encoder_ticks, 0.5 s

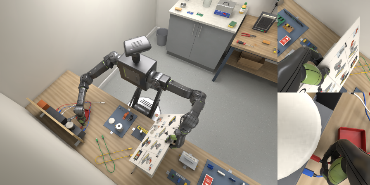R joints 66 29 -71 70 57 -84 135, 607 -188 59, 23 51 -83, 0 -85 -52, 0, tips 17 44 105, 19 52 107, 6 45 63, -10 43 56, -22 42 51. L joints 4 96 26 86 -79 93 -105, 412 502 405, 22 -66 -72, -49 -71 50, 0, tips 22 -46 121, 23 -59 124, 6 -52 122, -10 -43 56, -22 -42 51. Torso joints 437. Base. Camera 680 542 1364, -41 -34 -85, -57 82 -5
2798,2381,1244,2840,2693,1088,3584,0,17,44,105,19,52,107,6,45,63,-10,43,56,-22,42,51,2098,3140,2348,3032,1148,3101,857,0,22,-46,121,23,-59,124,6,-52,122,-10,-43,56,-22,-42,51,437,0,0,2048

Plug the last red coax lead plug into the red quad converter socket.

2791,2396,1247,2869,2692,1082,3593,15,18,25,107,17,67,108,6,44,74,-10,40,65,-21,40,57,2102,3137,2350,3031,1149,3105,858,0,18,-86,87,19,-33,110,4,-34,110,-10,-44,56,-21,-41,52,437,1,0,2048
